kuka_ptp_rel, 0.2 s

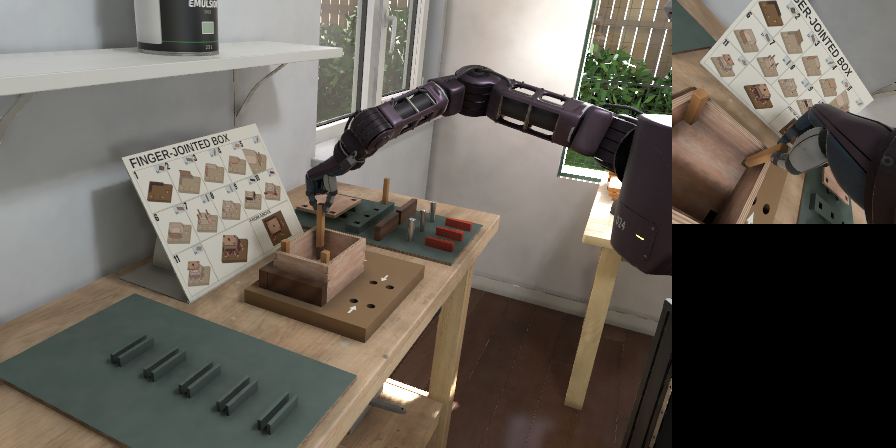R joints 107 40 -118 84 65 -67 79, 621 -254 163, -2 -7 -100, 88 -47 2, 3, tips 13 29 104, 13 50 105, 6 38 53, -8 35 47, -18 35 43. Torso joints 710. Base. Camera 614 817 549, -2 -93 -37, -100 0 5

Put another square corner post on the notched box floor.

PTP_REL {A1 -0.48, A2 0.11, A3 -0.28, A4 0.28, A5 -1.23, A6 0.42, A7 0.67}
GRIP(0.0)
